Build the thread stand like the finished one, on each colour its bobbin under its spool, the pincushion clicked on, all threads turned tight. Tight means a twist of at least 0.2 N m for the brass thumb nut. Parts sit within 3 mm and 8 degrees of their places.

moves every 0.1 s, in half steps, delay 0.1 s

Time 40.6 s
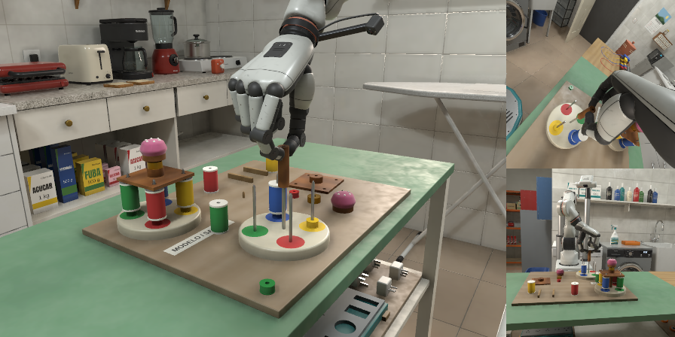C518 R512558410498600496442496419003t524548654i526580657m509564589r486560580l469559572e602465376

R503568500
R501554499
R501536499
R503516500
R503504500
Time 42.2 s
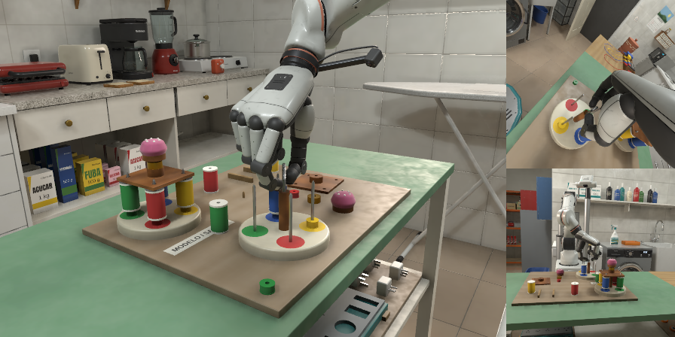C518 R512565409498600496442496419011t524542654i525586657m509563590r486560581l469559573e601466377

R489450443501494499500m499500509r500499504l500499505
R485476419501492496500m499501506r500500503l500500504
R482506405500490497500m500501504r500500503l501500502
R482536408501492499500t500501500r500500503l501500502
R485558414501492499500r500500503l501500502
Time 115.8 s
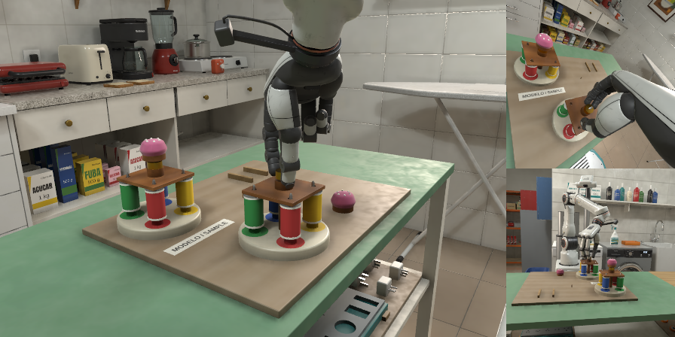C518 R515558408500600500490500600033t521540676i534596678m509592677r486557594l469556584e622463362

R527500504m500499500
R510500530i499494499m500502500
R490500552i499493499m500503501
R481498532i500498500
R482498498i500501500
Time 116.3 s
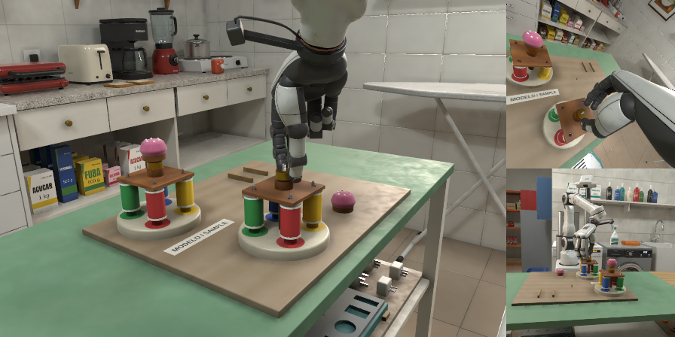C518 R517558414501600499491501600034t519536677i533591678m509593678r486557594l469556584e622463362

R476498490t504504500
R470500496t506505500
R472500508t506506500
R477498511t506509499
R485498482t503510499
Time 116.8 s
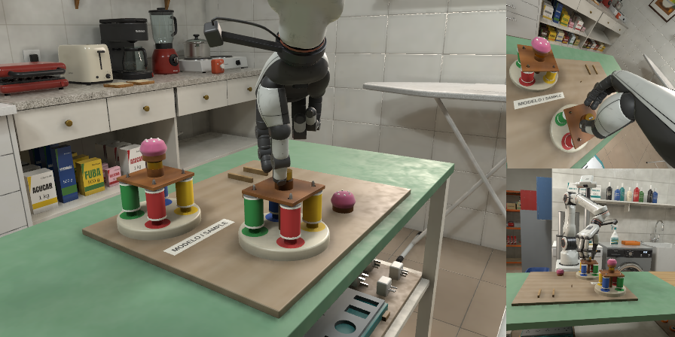C518 R510558413501600500491500600037t522534678i533592678m509593678r486557594l469556584e616463363

R495498449t501509498
R510498459t499502499
R521498490t497497500
R527500499m500496499
R527500496m499495498
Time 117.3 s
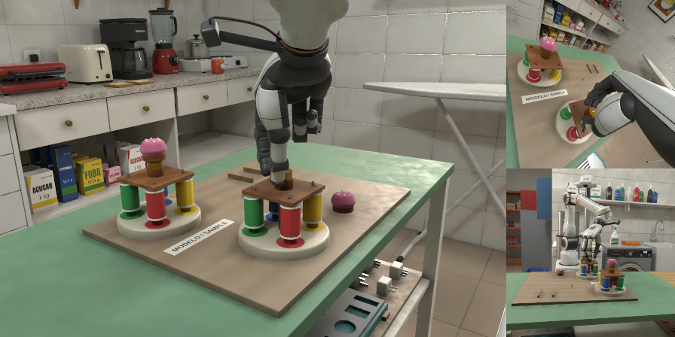C518 R511558407500600500490500600032t522541676i533592678m510598679r486557594l469556584e618463363

R528500500m499493497
R527500507t500499500m499492497
R528500506m500494498
R524500502m500499500
R497500506i499495499m500502501
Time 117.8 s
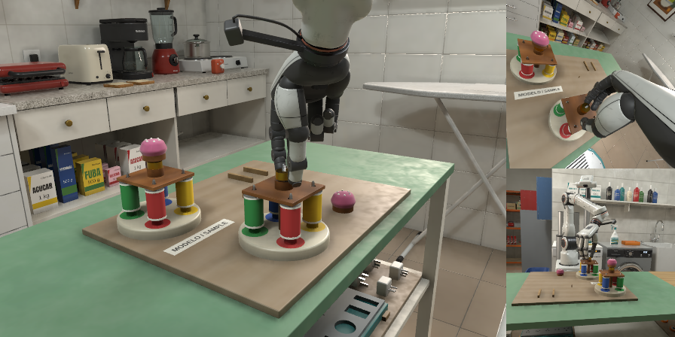C518 R518558408500600500490500600032t521540676i534597679m509590677r486557594l469556584e624463362

R472500514i499493499m500503501
R473500513
R490500507i500498500
Ri500502500
hold
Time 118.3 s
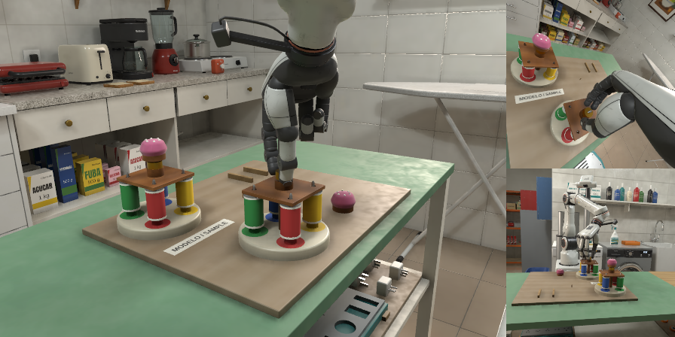C518 R513558410501600500491500600031t521540676i533591678m509593678r486557594l469556584e619463363

hold
hold
R513500521
R524500538
R513500521
R494500497501498501500t500507499
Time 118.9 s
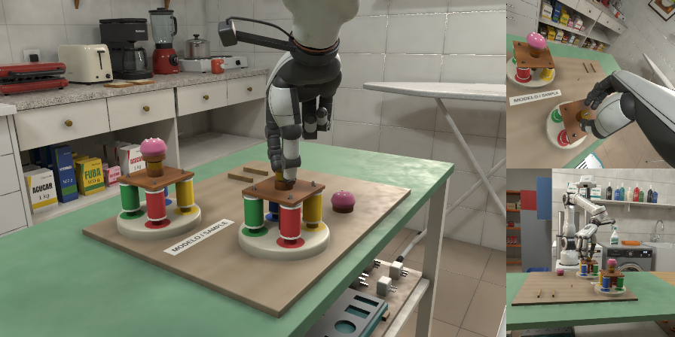C518 R516558414501600499491501600038t521533677i533593678m509593678r486557594l469556584e621463362

R479498490t501508499
R470498496t503508499
R470500507t504508499
R474500511t505510499
R485498482t504511498
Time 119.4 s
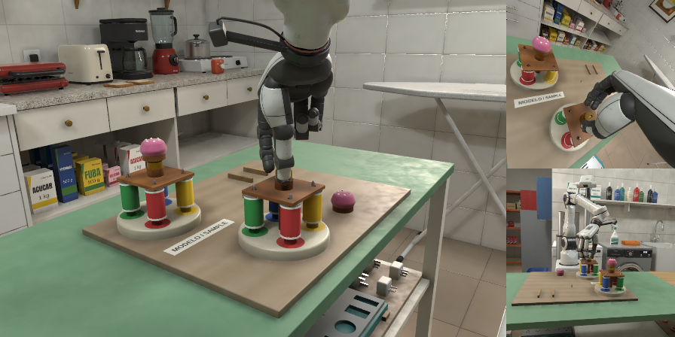C518 R511558413500600500490500599037t520534677i533593678m509593678r486557594l469556584e617463363

R495498452t502511498
R509498460t500502499
R520500489t498496501
R527500499t498495501
R528500495m500495499
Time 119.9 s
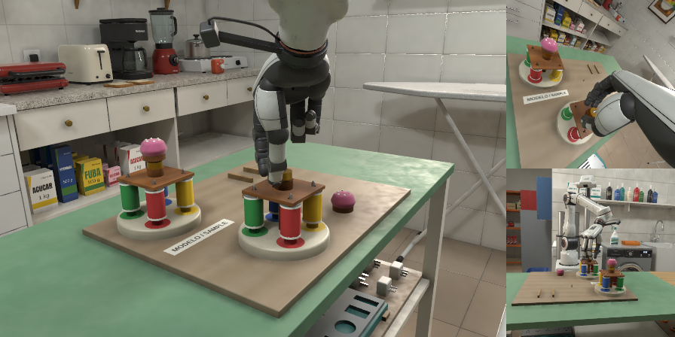C518 R511558407500600501490499599031t522543676i533593678m509598679r486557594l469556584e619463363

R527500499t499498500m500493498
R527500507i500499500m500492498
R528500506m500493498
R525502506i499495499m500498500
R510502530i499494499m500502500
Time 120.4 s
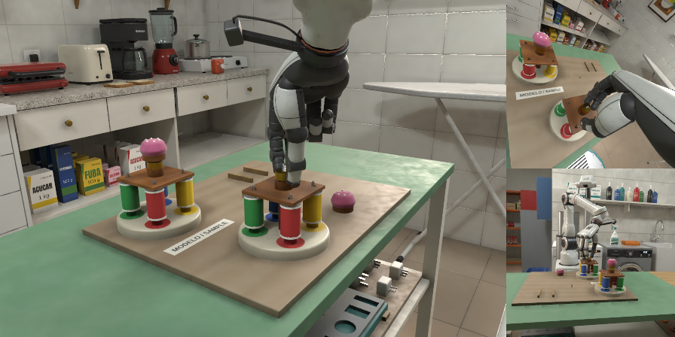C518 R517558408499600500489500599033t521540676i534597679m509591677r486557594l469556584e624463362

R493500552i499493499m500503501
R481498532i500498500
R480498500i500501500
R476498490t503504500
R472498494t506504500
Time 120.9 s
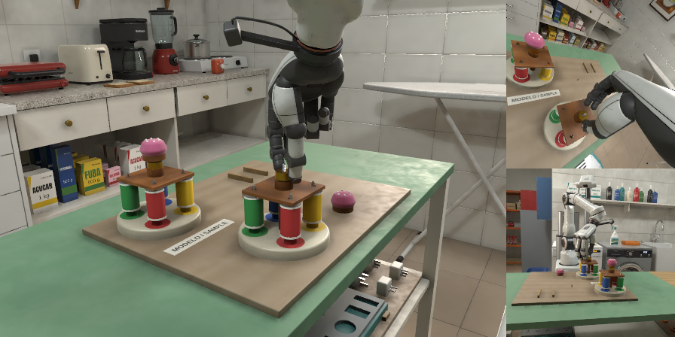C518 R515558413500600499490501599034t517536677i533591678m509593678r486557594l469556584e621463362

R470500507t507506500
R474498511t506508499
R485498482t504510499
R496498450t501509498
R510500459t499502499
